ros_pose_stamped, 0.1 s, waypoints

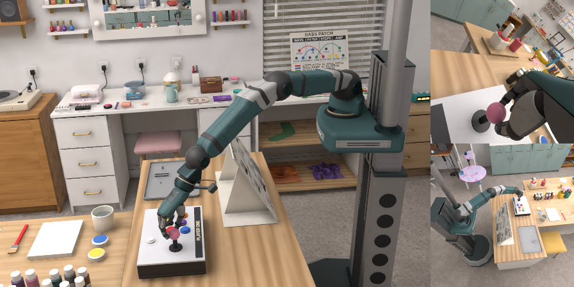R 631 517 114, 0 0 -100, 75 66 0, 10, tips 3 31 123, 15 68 125, 6 44 70. Base. Camera 362 1611 899, 11 -91 -41, -99 -10 -5
pose: {position: {x: 0.6310, y: 0.5172, z: 0.1141}, orientation: {x: 0.411, y: 0.912, z: 0.001, w: 0.002}}
gripper: {position: 0.0098}
thumb: {thumb_x: 0.0029, thumb_y: 0.0310, thumb_z: 0.1226}
index: {index_x: 0.0152, index_y: 0.0681, index_z: 0.1249}
middle: {middle_x: 0.0061, middle_y: 0.0436, middle_z: 0.0704}
base: {forward: 0.0000, left: 0.0000, turn_left: 0.000}

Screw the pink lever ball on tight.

pose: {position: {x: 0.6286, y: 0.5182, z: 0.1159}, orientation: {x: 0.413, y: 0.911, z: -0.002, w: 0.002}}
gripper: {position: 0.0193}
thumb: {thumb_x: 0.0169, thumb_y: 0.0220, thumb_z: 0.1246}
index: {index_x: 0.0142, index_y: 0.0751, index_z: 0.1249}
middle: {middle_x: 0.0060, middle_y: 0.0436, middle_z: 0.0705}
base: {forward: -0.0002, left: 0.0000, turn_left: 0.002}
